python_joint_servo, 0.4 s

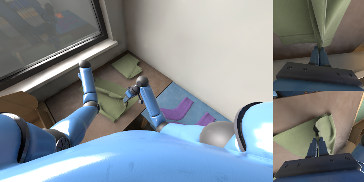R joints -26 8 117 35 -113 5, 383 67 128, -13 53 -84, -59 63 50, 10. L joints 14 30 79 -23 -100 20, 599 435 89, 3 41 -91, -65 70 29, 8. Torso joints 652. Base. Camera 97 -3 761, 50 -2 -87, -4 -100 0
right.servo_j([-0.458, 0.147, 2.035, 0.618, -1.968, 0.085])
right.gripper.move(0.010)
left.servo_j([0.244, 0.531, 1.377, -0.410, -1.748, 0.352])
left.gripper.move(0.008)
torso.move(0.652)
base.move(0.000, 0.000, 0.000)

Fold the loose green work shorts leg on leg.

right.servo_j([-0.375, 0.165, 1.905, 0.630, -1.962, -0.042])
right.gripper.move(0.005)
left.servo_j([0.180, 0.606, 1.182, -0.486, -1.710, 0.429])
left.gripper.move(0.004)
